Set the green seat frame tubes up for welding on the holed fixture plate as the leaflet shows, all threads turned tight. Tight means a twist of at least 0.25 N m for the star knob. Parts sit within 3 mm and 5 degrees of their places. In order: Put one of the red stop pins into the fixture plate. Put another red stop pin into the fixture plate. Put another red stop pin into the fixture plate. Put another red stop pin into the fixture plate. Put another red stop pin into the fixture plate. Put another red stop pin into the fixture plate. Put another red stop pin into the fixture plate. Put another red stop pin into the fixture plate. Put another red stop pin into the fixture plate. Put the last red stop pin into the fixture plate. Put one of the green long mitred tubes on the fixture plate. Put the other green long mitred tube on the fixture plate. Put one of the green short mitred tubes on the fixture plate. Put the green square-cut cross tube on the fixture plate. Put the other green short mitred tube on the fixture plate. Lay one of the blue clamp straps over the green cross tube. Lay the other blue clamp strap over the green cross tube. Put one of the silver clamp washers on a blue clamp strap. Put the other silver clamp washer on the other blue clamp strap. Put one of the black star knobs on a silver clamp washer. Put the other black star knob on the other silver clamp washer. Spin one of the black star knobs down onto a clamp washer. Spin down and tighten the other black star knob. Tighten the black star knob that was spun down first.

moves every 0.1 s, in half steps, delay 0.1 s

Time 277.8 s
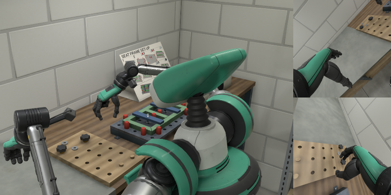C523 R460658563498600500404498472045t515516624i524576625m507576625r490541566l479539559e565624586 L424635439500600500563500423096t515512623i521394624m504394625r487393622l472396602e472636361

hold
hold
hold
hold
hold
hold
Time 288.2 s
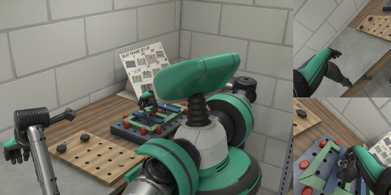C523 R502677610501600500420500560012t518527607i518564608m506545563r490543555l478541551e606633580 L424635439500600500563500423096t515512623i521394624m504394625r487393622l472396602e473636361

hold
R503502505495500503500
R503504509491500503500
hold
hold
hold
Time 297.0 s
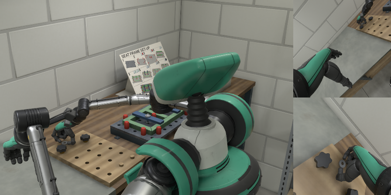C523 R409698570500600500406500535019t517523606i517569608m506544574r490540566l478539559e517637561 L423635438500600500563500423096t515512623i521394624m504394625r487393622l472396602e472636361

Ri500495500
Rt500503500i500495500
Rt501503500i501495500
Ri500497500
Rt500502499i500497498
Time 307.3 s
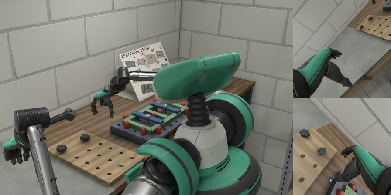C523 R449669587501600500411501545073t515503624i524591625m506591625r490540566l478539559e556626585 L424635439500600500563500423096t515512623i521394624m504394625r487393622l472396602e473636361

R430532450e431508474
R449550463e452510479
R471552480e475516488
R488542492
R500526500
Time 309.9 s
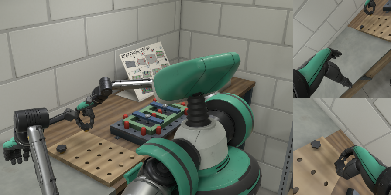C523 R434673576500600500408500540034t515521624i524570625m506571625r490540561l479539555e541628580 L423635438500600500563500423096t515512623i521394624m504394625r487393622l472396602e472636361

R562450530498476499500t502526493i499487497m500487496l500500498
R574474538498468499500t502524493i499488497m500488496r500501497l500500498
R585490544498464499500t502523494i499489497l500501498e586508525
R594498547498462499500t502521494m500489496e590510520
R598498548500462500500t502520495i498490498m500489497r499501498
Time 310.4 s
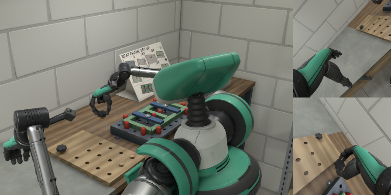C523 R453664586500600500401500516035t515521624i525570625m506572625r490541558l479540552e559626586 L423635439500600500563500423096t515512623i521394624m504394625r487393622l472396602e472636361

R599500550500464500500l500501499
R601502551499464497500t502521495r500501499
R601502551499462497500r500502499l500501499
R599502550498462499500
R592500546498462499500
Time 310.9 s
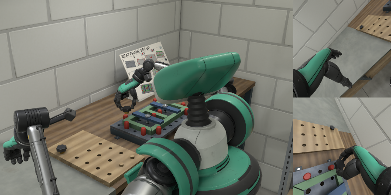C523 R480663599500600500402500482035t515521624i524570626m506572625r490542556l478541551e582631587 L424635439500600500563500423096t515512623i521394624m504394625r487393622l472396602e473636361

R583502541500464500500
R570506537500470500500
R557512531499476497500
R543518522499486497500
R531526516
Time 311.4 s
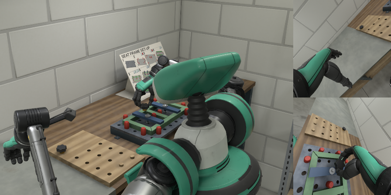C523 R500665609500600500410500456035t515521624i524570626m506572625r490543556l478541551e592633585 L424635438500600500563500423096t515512623i521394624m504394625r487393622l472396602e473636361

R516520509
R506510502
R500504500
R500502500
hold
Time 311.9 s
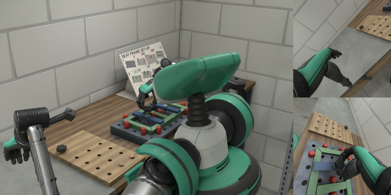C523 R503669610500600500411500455035t515521624i524570626m506572625r490543556l478541551e595634584 L424635438500600500563500423096t515512623i521394624m504394625r487393622l472396602e473636361

R500500500
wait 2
Rt502520495
R499500502496500499500
R497500501494500500500e491496503
R497504501e497492501
R500508500498500499500e500496500
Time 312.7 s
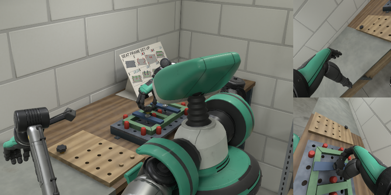C523 R503669610500600497411499455035t516521624i524570626m506572625r490543556l478541551e594634585 L424635439500600500563500423096t515512623i521394624m504394625r487393622l472396602e473636361

R500510500
R500510500
R500510500
R500508500
R500498500t501521495i498489497
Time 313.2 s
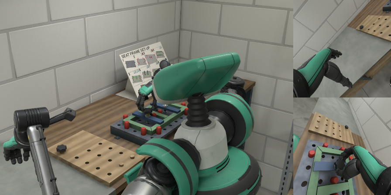C523 R503672610501600496411499455035t516521624i524570626m506571625r490543556l478541551e594633585 L424635438500600500563500423096t515512623i521394624m504394625r487393622l472396602e472636361

hold
hold
hold
hold
hold
R500500500500516500500t501523494m500488496
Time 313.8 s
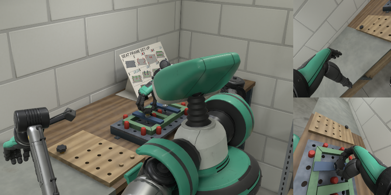C523 R503672610501600497411499455035t516521624i524570625m506571625r490543556l478541551e594633585 L424635438500600500563500423096t515512623i521394624m504394625r487393622l472396602e472637361

R502502501500556500500i499488497
R502504501501588498500
R502506501500600500500
R502504501500602500500
R502504501500602500500
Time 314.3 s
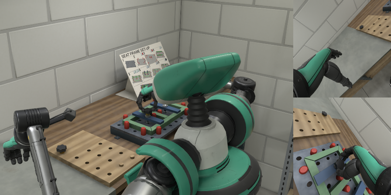C523 R503672610499600497402499518035t514521624i525570625m506572625r490543556l478541551e604633581 L424635438500600500563500423096t515512623i521394624m504394625r487393622l472396602e472636361

R502504501500602500500
R502504501501604498500
R502504501501600498500t504522494i497489497
R502502501500566500500
hold
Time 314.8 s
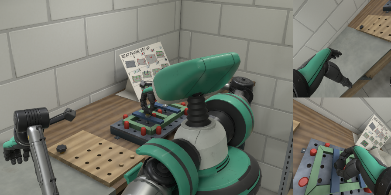C523 R502672610496600499453499588035t514521624i524570625m506572625r490543556l478541551e602634582 L423635438500600500563500423096t515512623i521394624m504394625r487393622l472396602e472636361

R502502501501504498500
Rt503524494i498488497
hold
Rt502520496i499490498m500490497
Rt501508499i499496499m500496499
Rt500499500i500501500m500501500
R502500501t500499500i500501500
R500498500t500498500i500502500m500502500
R495490496t500498500i500502500m500502500
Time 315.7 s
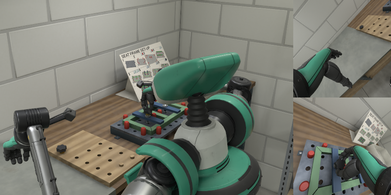C523 R503672610496600499458499591038t516519624i524572626m506573625r490543556l478541551e600634582 L424635438500600500563500423096t515512623i521394624m504394625r487393622l472396602e472637361

R485482489500498500500t500495500i499506500m500505500r500499501l500500501
R464484476500492500500t500490500i500511500m500510500r500498504l500499503
R441494462501484498500t499486500i500515500m500514500
R423500451501478498500t499488500i500513500m500513500r500499507l501498506e440496517
R413500445500476500500r500499505l501500504e428494515
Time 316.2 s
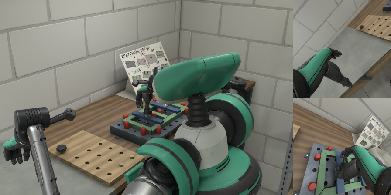C523 R495669606497600499452499588058t516510624i524583626m506583626r490541559l478540553e594633585 L424635438500600500563500423096t515512623i521394624m504394625r487393622l472396602e472636361

R409498442500476500500r500500504l500500503e423494511
R410498440501476498500r500500502l500500502
R410498440500476500500r500500502
R410500440500474500500
R409500442502474501500l501500501
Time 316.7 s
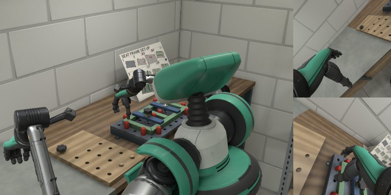C523 R471669590499600499434500575073t515502624i524591626m506591626r490541565l478539558e572632588 L424635438500600500563500423096t515512623i521394624m504394625r487393622l472396602e473636361

R409500442502476501500r500500501e416494486
R410498440500478500500e416492480
R410498440500476500500e416496473
R410498440502476501500e418498468
R410500440502476501500e420498462
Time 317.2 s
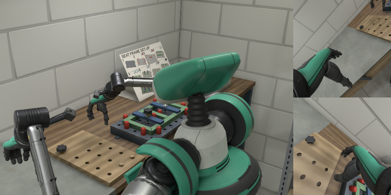C523 R446669574500600499418501557074t515502624i524591626m506591626r490540566l479539559e548631583 L423635439500600500563500423096t515512623i521394624m504394625r487393622l472396602e473636361

R409498442501476503500e422498456
R411498443499476502500e423498451
R420502447500474500500
R432508457502472501500
R444528465501482503500
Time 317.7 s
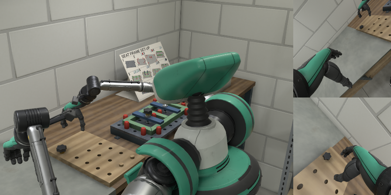C523 R422670558501600500407501537074t515502624i524591626m506591626r490540566l479539559e527631571 L423635438500600500563500423096t515512623i521394624m504394625r487393622l472396602e473636361

R454552473
R472554483
R487542494
R497526501
R501512503
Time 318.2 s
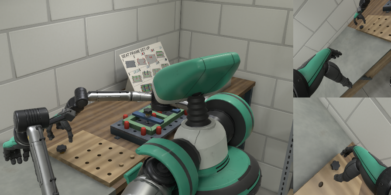C523 R411680552500600500404500529074t515502624i524591626m506591626r490540566l479539559e518636562 L423635438500600500563500423096t515512623i521394624m504394625r487393622l472396602e473636361

R502504501500500500500
hold
hold
hold
R500510500t500505500i500496500m500495500
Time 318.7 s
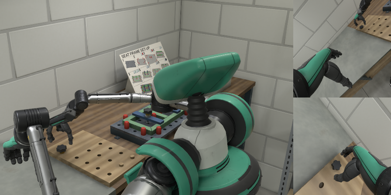C523 R411682552500600500404500529074t515502624i524591626m506591626r490540566l479539559e518637562 L423635438500600500563500423096t515512623i521394624m504394625r487393622l472396602e473636361

R500520500t500511500i500490500m500490500
R500528500t500512500i500489500m500488500
R499528502499498502500t500511500i500489500m500488500e501508503
R500526500t500510500i500488500m500488500
R500518500500500500500t500510500i500489500m500489500
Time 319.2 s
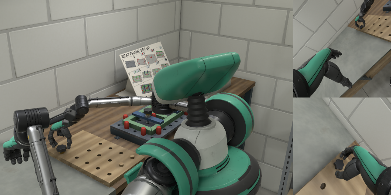C523 R411688552500600500404500529047t515515624i524578626m506577626r490540566l479539559e518639562 L423635438500600500563500423096t515512623i521394624m504394625r487393622l472396602e473636361

R500510500t500509500i500494500m500494500
R500500500t500499500i500499500m500499500
R502490501t501510498i499494499m500495498r500500498l500500499
R502476501t502521495i498488497m500489496r500500497l500500497
R500454500t503529492i498485496m499486495
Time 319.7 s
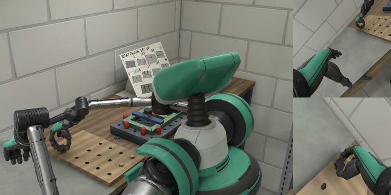C523 R411689552500600500404500529037t515519625i524571626m506571626r490541565l479539559e518640562 L423635438500600500563500423096t515512623i521394624m504394625r487393622l472396602e473636361

R502436501t503527492i498486496m499487495r500500497
R513418506t503528492i498484496m499485495r500500497l501501498
R526408519t502527492i498485496m500486495l501501498e521458521
R547422536500494500500t502526493m500487496r500500497l501501498e541466542
R567444553500486500500t501524493i499486496l500500498e562482557
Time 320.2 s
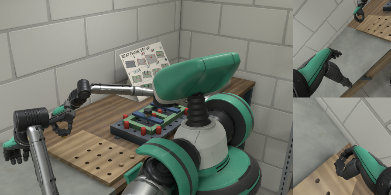C523 R415669555500600500404500528034t515521624i524570626m505570625r490540561l479540555e520632565 L423635438500600500563500423096t515512623i521394624m504394625r487393622l472396602e473636361

R581472563498482499500t501522494i499487497m500489496r500501497l500500498e579500563
R586486567498480499500t501521495i499488497m500489497l500500498
R590500568501480498500t501520496i498489498m500490497r500501498l500501498
R587502570501482498500t501519496r499501498
R587502570498482499500i498490498m501491497
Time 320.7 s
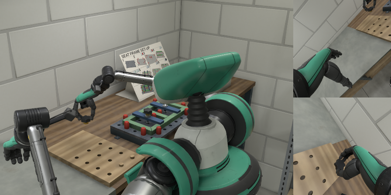C523 R437663572500600501401499512035t515520624i524570626m506570625r490541557l479541552e541632580 L424635439500600500563500423096t515512623i521394624m504394625r487393622l472396602e473636361

R587502570498482499500t501518496r499501499e587508530
R588502568501484498500i499491498m500492498r500501499
R588502568501484498500t501517497
R588500568498482499500
R588500568498482499500
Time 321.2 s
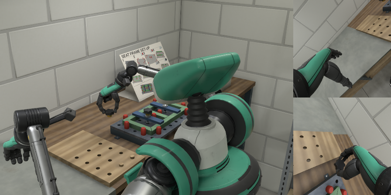C523 R461664590499600501400499497035t515520624i524570626m506570626r490543556l478541551e564635587 L424635438500600500563500423096t515512623i521394624m504394625r487393622l472396602e472637361

R585500569498484499500
R585500569501484498500
R586500567501482498500t501516497i498492498m500493498e554496496
R586498567500482500500e550490495
R586498567498484499500t501515497e540498494
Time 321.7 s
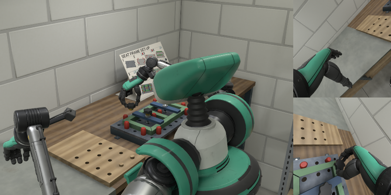C523 R484664609500600500402500481035t515519625i524570626m506570626r490543556l478541551e582636587 L423635439500600500563500423096t515512623i521394624m504394625r487393622l472396602e472636361

R586500567498484499500t501516497e531500495
R586500567501482498500t501517496
R585498569501482498500
R584498566500482500500
R581502563500482500500t501519496i499490498m500491497
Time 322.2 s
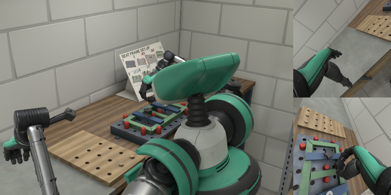C523 R508664627500600500406500465035t515520624i524570626m506570626r490543556l478541551e590636586 L423635439500600500563500423096t515512623i521394624m504394625r487393622l472396602e472637361

R572506556500484500500t501520496
R560512548501488498500i499489497m500490496
R544520535501492498500
R527522521t501519496
R512518510
